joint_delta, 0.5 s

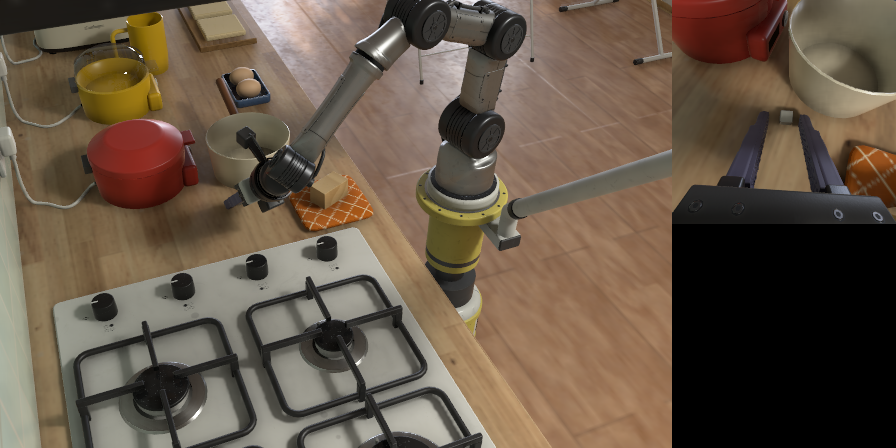R joints -15 -5 65 74 126 -61 124, 418 -64 18, 18 -69 -70, -97 -26 0, 36. Camera 644 949 849, -28 -70 -66, -93 37 1

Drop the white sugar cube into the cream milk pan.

R518491502508492518490476
